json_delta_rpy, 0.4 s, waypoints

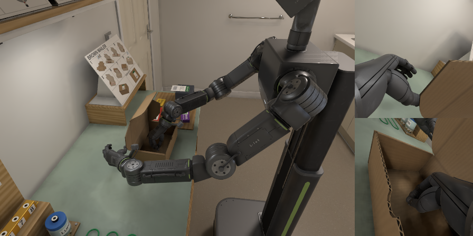R 554 20 864, -2 16 -99, 77 63 8, 0, tips 12 39 103, 18 40 105, 4 39 103, -10 41 101, -23 44 92. L 691 147 967, 16 -94 -30, -99 -15 -8, 48, tips 12 -9 104, 18 -70 105, 4 -70 106, -10 -70 102, -23 -72 92. Base. Camera 346 826 1599, 11 -82 -56, -99 -13 -1

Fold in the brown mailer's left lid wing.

{"right": {"position": {"x": -0.7, "y": -1.6, "z": -12.1}, "rotation": {"roll": -0.1, "pitch": 0.8, "yaw": -0.2}, "thumb": {"thumb_x": 5.0, "thumb_y": 27.9, "thumb_z": -16.9}, "index": {"index_x": -2.9, "index_y": -15.5, "index_z": -8.4}, "middle": {"middle_x": 0.4, "middle_y": -5.7, "middle_z": -2.0}, "ring": {"ring_x": -0.3, "ring_y": 2.3, "ring_z": 1.3}}, "left": {"position": {"x": -50.6, "y": -22.1, "z": -2.9}, "rotation": {"roll": -0.1, "pitch": 2.6, "yaw": -7.7}, "grip": 0.60, "thumb": {"thumb_x": 0.1, "thumb_y": 0.3, "thumb_z": 0.0}, "middle": {"middle_x": -0.4, "middle_y": -0.5, "middle_z": -0.1}, "little": {"little_x": 0.1, "little_y": -0.1, "little_z": 0.2}}}
